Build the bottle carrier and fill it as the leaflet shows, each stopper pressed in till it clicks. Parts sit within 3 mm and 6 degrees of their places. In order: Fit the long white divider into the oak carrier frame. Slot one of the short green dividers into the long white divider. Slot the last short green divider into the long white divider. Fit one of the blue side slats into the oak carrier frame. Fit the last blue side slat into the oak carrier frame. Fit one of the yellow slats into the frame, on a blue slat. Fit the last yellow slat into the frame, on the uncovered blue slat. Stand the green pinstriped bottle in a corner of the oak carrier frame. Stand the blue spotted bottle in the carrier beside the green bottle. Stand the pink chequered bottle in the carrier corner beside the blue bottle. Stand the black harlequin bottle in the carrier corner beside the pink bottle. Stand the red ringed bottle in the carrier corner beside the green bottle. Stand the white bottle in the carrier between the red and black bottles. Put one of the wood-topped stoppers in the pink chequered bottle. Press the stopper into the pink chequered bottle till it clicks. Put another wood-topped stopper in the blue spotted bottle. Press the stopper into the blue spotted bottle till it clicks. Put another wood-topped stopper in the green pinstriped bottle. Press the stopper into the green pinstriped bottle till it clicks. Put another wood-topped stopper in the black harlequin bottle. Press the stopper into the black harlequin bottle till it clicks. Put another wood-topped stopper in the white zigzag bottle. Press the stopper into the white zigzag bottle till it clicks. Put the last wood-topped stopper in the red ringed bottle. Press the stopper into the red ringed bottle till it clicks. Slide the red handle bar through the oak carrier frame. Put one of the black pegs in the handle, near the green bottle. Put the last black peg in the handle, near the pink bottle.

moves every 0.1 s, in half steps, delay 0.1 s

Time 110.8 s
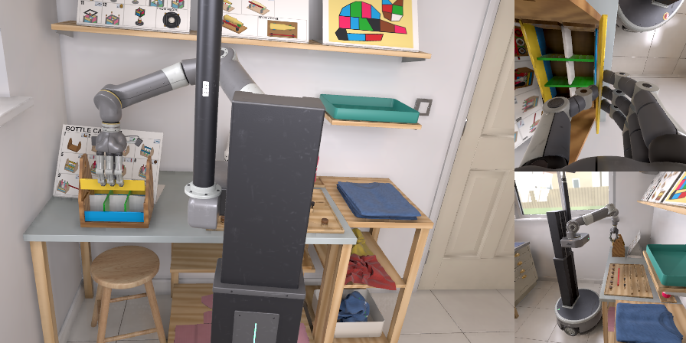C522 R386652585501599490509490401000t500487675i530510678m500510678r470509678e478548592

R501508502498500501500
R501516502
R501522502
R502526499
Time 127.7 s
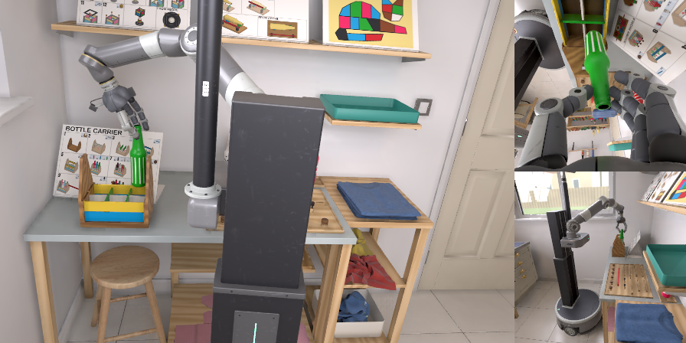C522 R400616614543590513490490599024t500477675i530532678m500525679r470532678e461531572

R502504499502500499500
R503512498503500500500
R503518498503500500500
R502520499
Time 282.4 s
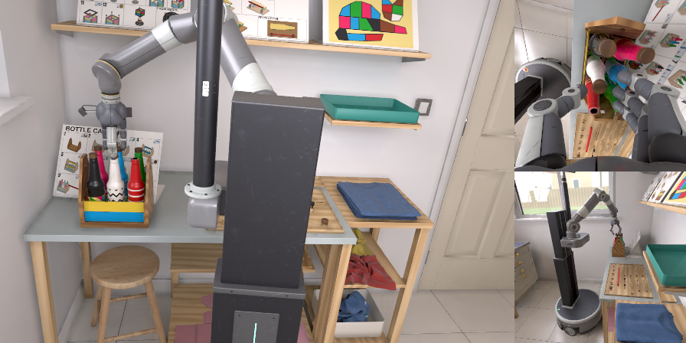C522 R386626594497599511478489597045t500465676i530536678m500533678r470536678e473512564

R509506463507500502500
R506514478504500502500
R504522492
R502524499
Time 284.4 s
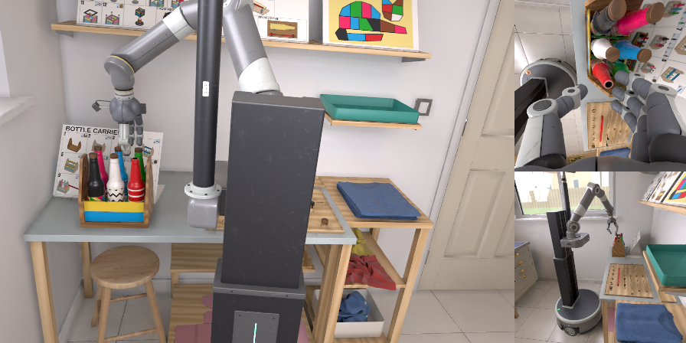C522 R403620588501599517494483598044t500465676i530533678m500532678r470533678e483500553

R602526513499524496500
R601528514499522496500
R602528513499522496500
R602528513498522497500
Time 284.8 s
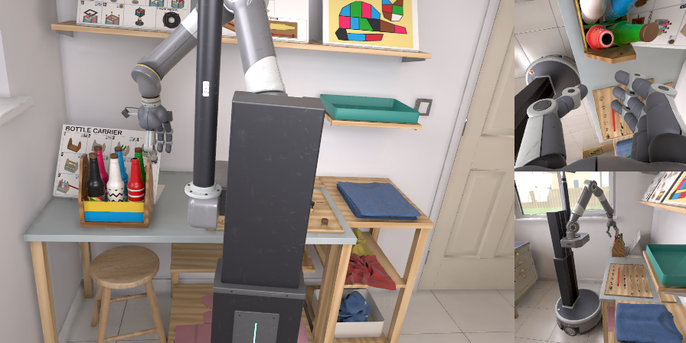C522 R426626591506599516512483598044t500465676i530533678m500533678r470533678e492495549

R601530514498522497500
R601530514499522496500
R601530514499522496500
R601530514498522497500
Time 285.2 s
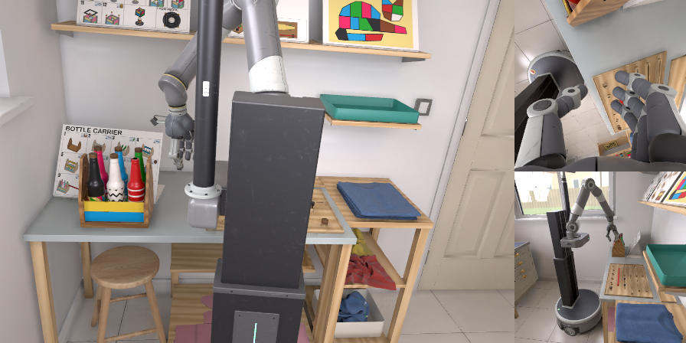C522 R449632594511599513529484595044t500465676i530533678m500533678r470533678e499492547

R601530514498522497500
R601530514499522496500
R601530511499522496500e527502512
R600530512499522498500
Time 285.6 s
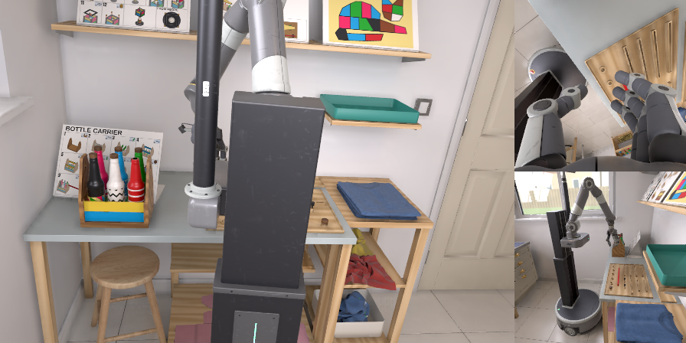C522 R472639597515598510544485588044t500465676i530533678m500533678r470533678e504492548

R601530514499520498500
R601530514499520496500
R601530514499522496500
R601530514498522497500
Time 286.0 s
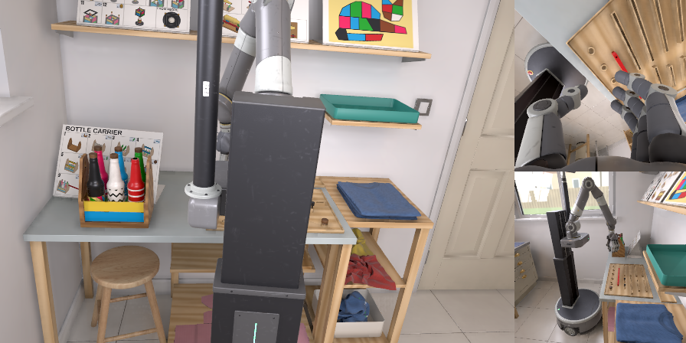C522 R495646599517598506558485580044t500465676i530533678m500533678r470533678e510494552

R604530514498522497500
R601530514500522497500
R601530514500522497500e541520531
R601530514498522497500
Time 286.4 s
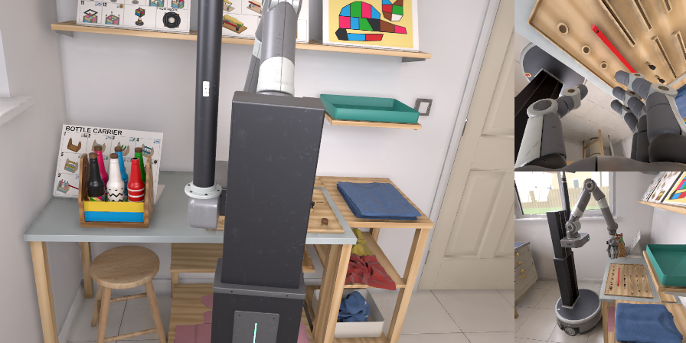C522 R517653602520598501571485569044t500465676i530533678m500533678r470533678e517497559

R601530514498522497500
R601530514499522498500
R601530514499520498500
R601532514498520497500
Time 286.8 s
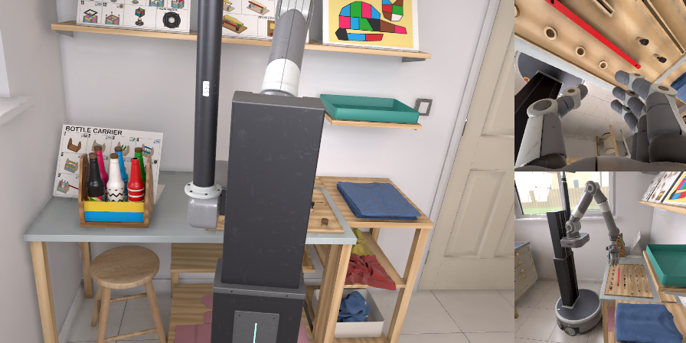C522 R540660605520598495581486556044t500465676i530533678m500533678r470533678e528503566

R601534514498522497500
R598536513499524498500
R598538513499524498500e561546524
R598544513499524498500e563552523
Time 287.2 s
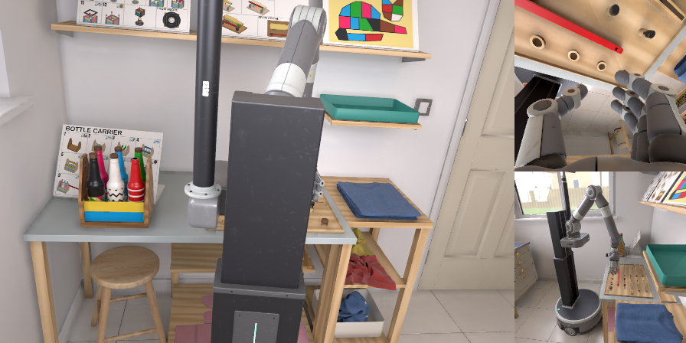C522 R562668608520597489590486542044t500465676i530533678m500533678r470533678e540512572

R592548513499524498500e557556525
R570552510498520497500e545556526
R545550506499516498500e531552524
R521534504500510500500
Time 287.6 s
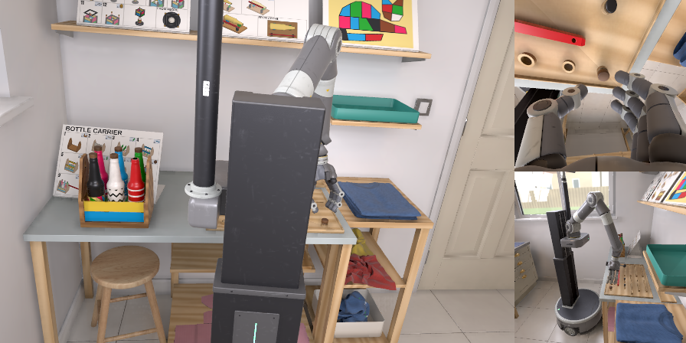C522 R582678610518597484596486526044t500465676i530533678m500533678r470533678e553524578

R507512502
hold
hold
hold
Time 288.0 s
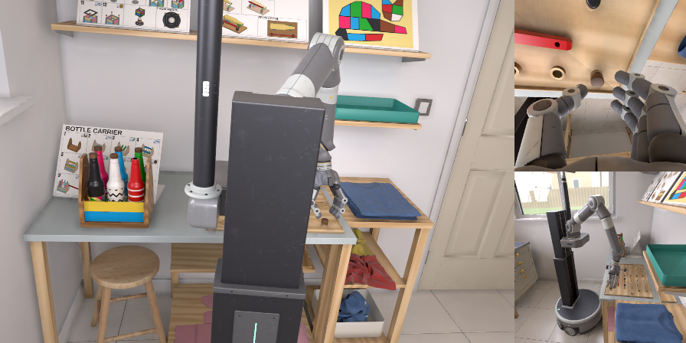C522 R585683611517597483597487521044t500465676i530533678m500533678r470533678e555529580

R498516501
R496532501
R497538500
R500532500
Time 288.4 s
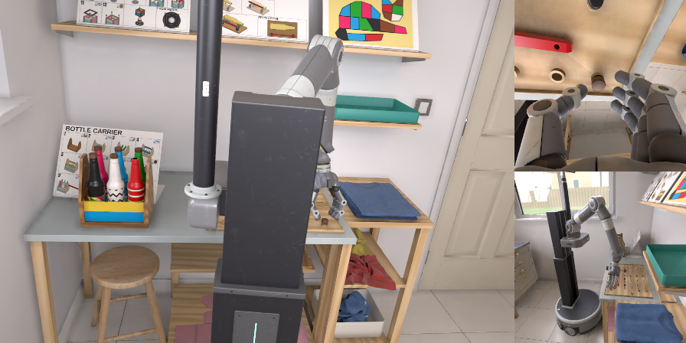C522 R585686611517597483597486521044t500465676i530533678m500533678r470533678e555531581

R500518500
hold
hold
R499500498
